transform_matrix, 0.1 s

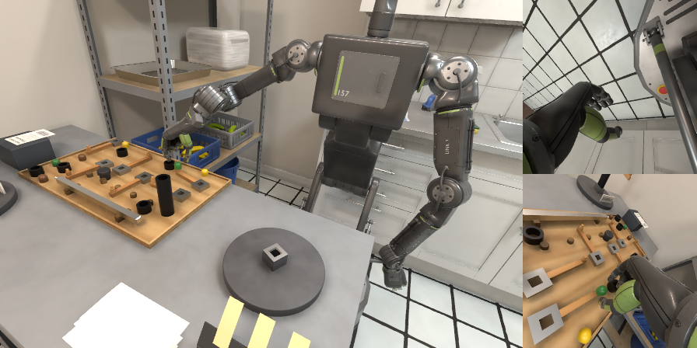R 411 -455 919, 0 -4 -100, 45 -89 3, 23, tips 15 21 124, 15 73 125, 7 44 74, -10 40 66, -22 40 57. L 44 282 462, -87 5 -50, -47 -40 79, 50, tips 15 -14 125, 21 -79 126, 4 -80 125, -12 -80 122, -28 -82 109. Base. Camera 961 107 1327, -77 -37 -51, -47 88 7
right matrix: 0.892 0.453 0.004 0.411 0.453 -0.891 -0.037 -0.455 -0.014 0.035 -0.999 0.919; gripper: 0.023; thumb: 0.015 0.021 0.124; index: 0.015 0.073 0.125; middle: 0.007 0.044 0.074; ring: -0.010 0.040 0.066; little: -0.022 0.040 0.057
left matrix: 0.160 -0.471 -0.868 0.044 -0.917 -0.395 0.046 0.282 -0.365 0.789 -0.495 0.462; gripper: 0.050; thumb: 0.015 -0.014 0.125; index: 0.021 -0.079 0.126; middle: 0.004 -0.080 0.125; ring: -0.012 -0.080 0.122; little: -0.028 -0.082 0.109
base: 0.000 0.000 0.000

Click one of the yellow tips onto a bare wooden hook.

right matrix: 0.879 0.476 0.003 0.405 0.476 -0.879 -0.036 -0.448 -0.014 0.034 -0.999 0.932; gripper: 0.022; thumb: 0.015 0.022 0.124; index: 0.015 0.072 0.125; middle: 0.007 0.044 0.073; little: -0.022 0.040 0.058
left matrix: 0.160 -0.471 -0.868 0.044 -0.917 -0.396 0.046 0.282 -0.365 0.788 -0.495 0.462; thumb: 0.015 -0.014 0.124; middle: 0.004 -0.079 0.125; ring: -0.012 -0.079 0.122
